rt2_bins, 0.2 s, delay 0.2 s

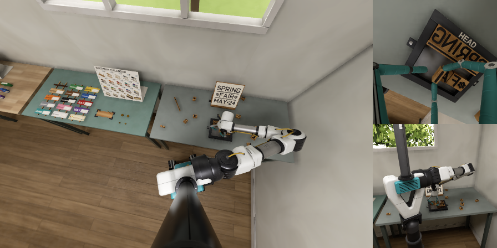R 310 -391 31, -1 -2 -100, -36 -93 2, 43, tips 0 -26 171, 25 13 173, -25 13 172. Base. Camera 30 -25 1123, 35 -8 -93, -24 -97 -1

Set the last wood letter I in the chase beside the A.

0 128 130 123 130 128 132 214 128 128 128 128 128 128 128 128 128 128 128 128
